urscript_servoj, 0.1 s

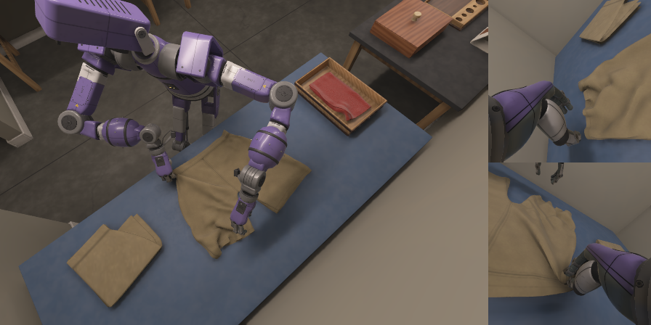R joints 91 19 -101 119 22 -77 81, 384 87 32, 3 2 -100, 87 49 4, 0, tips 11 50 120, 22 55 125, 3 59 126, -12 50 122. L joints 86 85 -74 98 73 -36 -6, 512 466 116, 13 25 -96, -93 36 -3, 46, tips 15 -16 124, 21 -77 125, 4 -77 125, -13 -78 122. Torso joints 429. Base. Camera 648 531 1059, -36 -13 -92, -27 96 -3
servoj([1.5969, 0.3234, -1.7704, 2.0772, 0.3766, -1.3376, 1.4092]) # right
rq_move(255) # right
set_thumb([0.011, 0.050, 0.120]) # right
set_index([0.022, 0.055, 0.125]) # right
set_middle([0.003, 0.059, 0.126]) # right
set_ring([-0.012, 0.050, 0.122]) # right
servoj([1.5077, 1.4907, -1.2963, 1.7098, 1.2735, -0.6307, -0.1017]) # left
rq_move(133) # left
set_thumb([0.015, -0.016, 0.124]) # left
set_index([0.021, -0.077, 0.125]) # left
set_middle([0.004, -0.077, 0.125]) # left
set_ring([-0.013, -0.078, 0.122]) # left
set_torso([0.429])
set_base([0.000, 0.000, 0.0000])

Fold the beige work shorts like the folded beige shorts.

servoj([1.5983, 0.3243, -1.7695, 2.0789, 0.3782, -1.3382, 1.4086]) # right
set_thumb([0.020, 0.075, 0.105]) # right
set_index([0.019, 0.034, 0.115]) # right
set_middle([0.004, 0.046, 0.120]) # right
servoj([1.5667, 1.3458, -1.3076, 1.6294, 1.1844, -0.6930, -0.0292]) # left
rq_move(132) # left
set_base([0.000, 0.000, 0.0006])
